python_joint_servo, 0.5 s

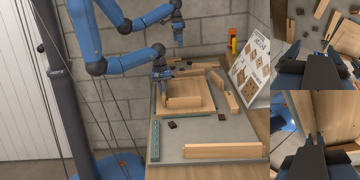R joints -24 -5 98 -1 -91 -56, 383 -86 84, 4 -1 -100, 98 -18 4, 17. L joints 7 21 89 0 -110 -7, 552 274 220, 0 0 -100, 0 -100 0, 94. Torso joints 831. Base. Camera 196 -1364 753, 3 90 -44, 99 -10 -13
right.servo_j([-0.421, -0.093, 1.706, -0.024, -1.581, -0.969])
right.gripper.move(0.017)
left.servo_j([0.123, 0.366, 1.553, 0.000, -1.919, -0.123])
left.gripper.move(0.094)
torso.move(0.831)
base.move(0.000, 0.000, 0.000)

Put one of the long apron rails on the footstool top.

right.servo_j([-0.396, -0.065, 1.672, 0.005, -1.611, -0.994])
right.gripper.move(0.000)
left.servo_j([0.123, 0.367, 1.551, 0.000, -1.919, -0.123])
